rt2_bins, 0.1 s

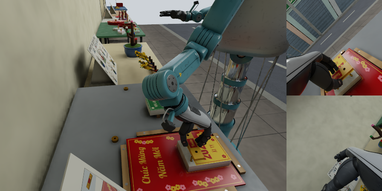R 464 -94 340, 7 100 3, 100 -7 1, 96, tips 15 -12 123, 21 106 124, 4 106 125. L 37 584 78, -1 -1 -100, 75 67 -1, 26, tips 15 -27 124, 24 -67 125, 6 -67 125. Base. Camera -23 948 459, 46 -71 -54, -84 -55 0

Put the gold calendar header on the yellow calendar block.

0 128 128 128 128 128 128 0 128 128 128 128 128 128 128 128 128 129 129 128 128 128 128 226 128 128 128 128 128 128 128 128 128 128 128 128
